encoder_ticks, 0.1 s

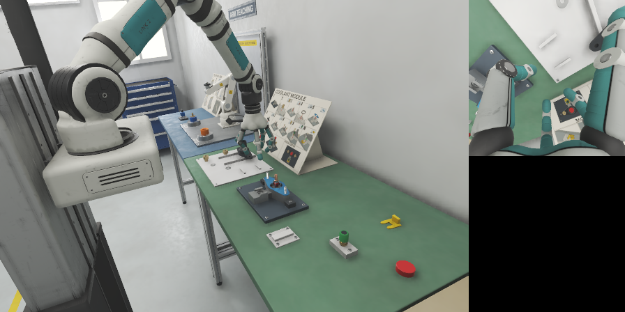R joints -32 47 96 0 37 31, 536 299 104, 0 -1 -100, 100 3 0, 65, tips 0 -40 147, 113 -37 129, 24 32 147, -24 33 147, -110 -36 131. Torso joints 831. Base. Camera 161 -628 515, 27 88 -40, 94 -33 -11
1682,2580,3141,2043,2470,2400,65,0,-40,147,113,-37,129,24,32,147,-24,33,147,-110,-36,131,831,0,0,2048

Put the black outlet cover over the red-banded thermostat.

1629,2627,3041,2048,2520,2447,65,0,-40,147,113,-37,129,25,33,147,-25,33,147,-113,-37,129,831,0,0,2048
